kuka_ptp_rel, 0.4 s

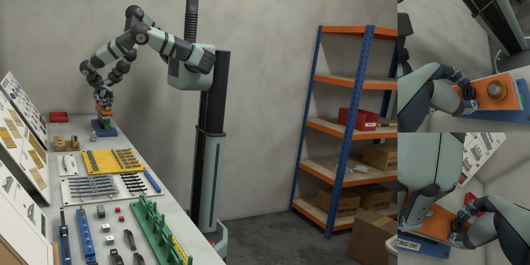R joints 135 -6 34 123 46 14 43, 464 -110 139, 1 0 -100, 94 -34 1, 33, tips 13 17 104, 20 62 105, 5 62 106, -9 34 55. L joints 114 -3 28 72 -13 -68 -115, 463 -5 139, 0 0 -100, 83 56 0, 33, tips 12 -17 104, 20 -62 105, 6 -62 105, -8 -34 55. Torso joints 802. Base. Camera 734 1626 470, -41 -87 -26, -91 41 8

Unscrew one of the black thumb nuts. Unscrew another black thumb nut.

R: PTP_REL {A1 0.01, A2 -0.01, A3 -0.04, A4 -0.02, A5 -0.05, A6 0.00, A7 -0.02}
R: GRIP(23.3)
R: SET_thumb({thumb_x -0.2, thumb_y 3.8, thumb_z 0.0})
R: SET_index({index_x 0.0, index_y -4.2, index_z 0.0})
R: SET_middle({middle_x 0.0, middle_y -6.1, middle_z -1.0})
L: PTP_REL {A1 -0.02, A2 -0.01, A3 0.01, A4 -0.05, A5 0.00, A6 -0.02, A7 0.01}
L: GRIP(23.0)
L: SET_thumb({thumb_x -0.1, thumb_y -4.9, thumb_z 0.0})
L: SET_index({index_x 0.0, index_y 3.9, index_z 0.0})
L: SET_middle({middle_x 0.0, middle_y 5.1, middle_z 0.0})
